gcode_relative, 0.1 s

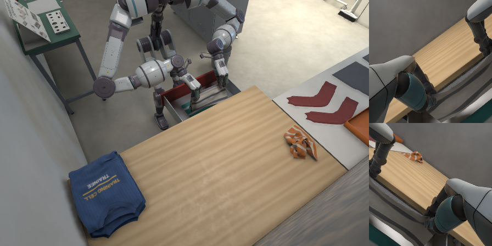R 514 -22 858, 26 4 -96, 95 16 27, 0, tips 20 44 154, 31 60 154, 6 60 154. L 508 178 859, 26 -3 -96, -96 11 -27, 0, tips 20 -43 154, 29 -61 154, 5 -60 154. Base. Camera 1301 -560 1971, -49 28 -83, 50 86 0

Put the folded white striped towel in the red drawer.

T1 G91 G1 X-7.9 Y0.0 Z-5.6 A-0.5 B1.6 C0.0 S0.0
T2 G91 G1 X-8.3 Y0.0 Z-5.8 A0.4 B2.0 C0.0 S0.0
